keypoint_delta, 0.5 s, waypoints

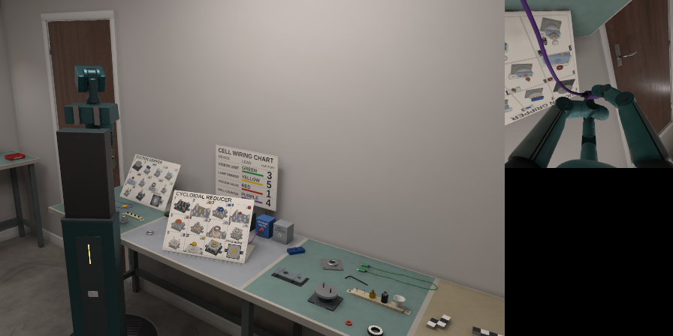R -868 760 2380, 8 21 97, -69 -70 21, 17, tips 0 22 125, 12 7 155, -12 7 154. Base. Camera 1805, 1 28 96, 100 -3 0

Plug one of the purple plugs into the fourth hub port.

R548372491543387497565406484t500500500i488493494m511493494 B500500500
